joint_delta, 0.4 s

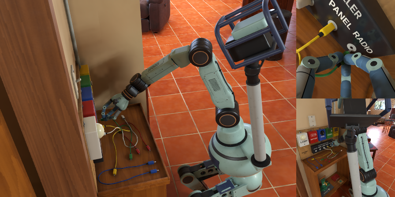R joints 24 5 111 86 28 -26, 598 -131 87, 78 11 -61, 29 -93 20, 5, tips 0 -13 146, 5 2 145, -11 7 146. Torso joints 19. Base. Camera 589 1074 966, -15 -82 -55, -98 21 -5

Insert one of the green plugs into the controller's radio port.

R498510492525503469495t499514492i500499500m515483487
